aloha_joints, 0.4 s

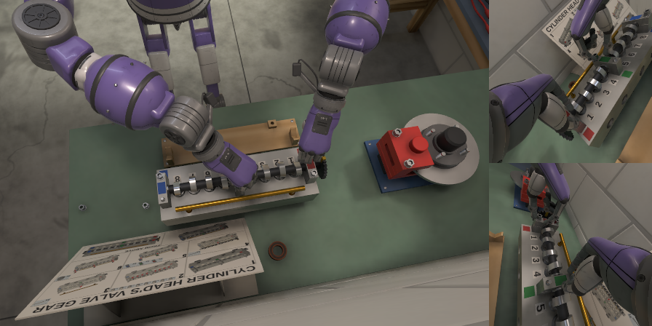R joints 113 7 -102 62 95 -44 4, 608 102 160, 0 0 -100, 63 78 0, 9, tips 15 30 124, 15 64 126, 6 43 74, -10 40 66. L joints 108 61 -93 93 83 -48 9, 571 265 159, 0 1 -100, -90 44 0, 9, tips 15 -30 125, 15 -63 126, 7 -44 74, -10 -40 66. Torso joints 472. Base. Camera 843 51 868, -35 9 -93, 19 98 3
[1.893, 1.065, -1.625, 1.627, 1.450, -0.845, 0.151, 0.09, 0.015, -0.030, 0.125, 0.015, -0.063, 0.126, 0.007, -0.044, 0.074, -0.010, -0.040, 0.066, 1.973, 0.121, -1.775, 1.078, 1.652, -0.768, 0.070, 0.09, 0.015, 0.030, 0.124, 0.015, 0.064, 0.126, 0.006, 0.043, 0.074, -0.010, 0.040, 0.066, 0.472, 0.000, 0.000, 0.000]

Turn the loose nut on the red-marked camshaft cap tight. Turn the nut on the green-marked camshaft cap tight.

[1.876, 1.108, -1.599, 1.568, 1.532, -0.845, 0.014, 0.08, 0.014, -0.031, 0.124, 0.015, -0.064, 0.126, 0.007, -0.043, 0.074, -0.010, -0.040, 0.065, 1.935, 0.058, -1.716, 0.855, 1.747, -0.819, -0.140, 0.09, 0.015, 0.030, 0.124, 0.015, 0.064, 0.125, 0.006, 0.043, 0.073, -0.010, 0.041, 0.065, 0.471, 0.000, 0.000, 0.000]
